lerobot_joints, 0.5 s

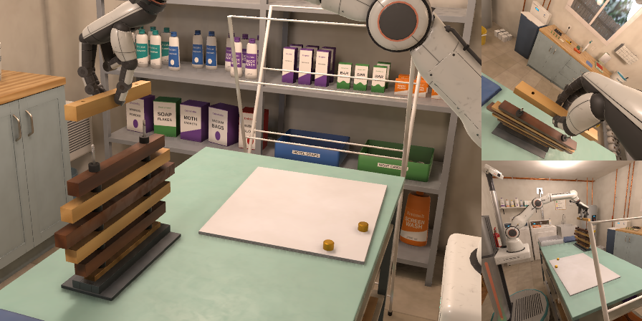R joints -3 40 44 -21 69 -14, 859 57 377, 0 1 -100, 100 -2 0, 20, tips 22 46 177, 34 86 178, 9 87 178, -14 61 79, -31 59 73. Torso joints 575. Base. Camera 221 1047 664, 32 -88 -34, -94 -35 2
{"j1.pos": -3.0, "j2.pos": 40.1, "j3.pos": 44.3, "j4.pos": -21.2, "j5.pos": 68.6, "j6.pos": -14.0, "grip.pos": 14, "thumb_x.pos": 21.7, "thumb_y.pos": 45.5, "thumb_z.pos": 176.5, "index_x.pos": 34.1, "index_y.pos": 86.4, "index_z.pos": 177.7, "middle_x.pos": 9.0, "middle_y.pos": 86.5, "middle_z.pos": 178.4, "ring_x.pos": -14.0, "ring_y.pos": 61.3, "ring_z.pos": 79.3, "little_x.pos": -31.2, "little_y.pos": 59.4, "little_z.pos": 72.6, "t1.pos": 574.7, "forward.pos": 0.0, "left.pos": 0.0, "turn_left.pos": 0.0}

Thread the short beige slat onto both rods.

{"j1.pos": -3.6, "j2.pos": 34.1, "j3.pos": 59.0, "j4.pos": -19.3, "j5.pos": 55.5, "j6.pos": -8.5, "grip.pos": 3, "thumb_x.pos": 24.7, "thumb_y.pos": 78.0, "thumb_z.pos": 164.0, "index_x.pos": 30.8, "index_y.pos": 71.5, "index_z.pos": 172.3, "middle_x.pos": 7.8, "middle_y.pos": 68.6, "middle_z.pos": 170.2, "ring_x.pos": -14.3, "ring_y.pos": 60.9, "ring_z.pos": 79.2, "little_x.pos": -30.7, "little_y.pos": 59.3, "little_z.pos": 72.7, "t1.pos": 574.7, "forward.pos": 0.0, "left.pos": 0.1, "turn_left.pos": 0.0}
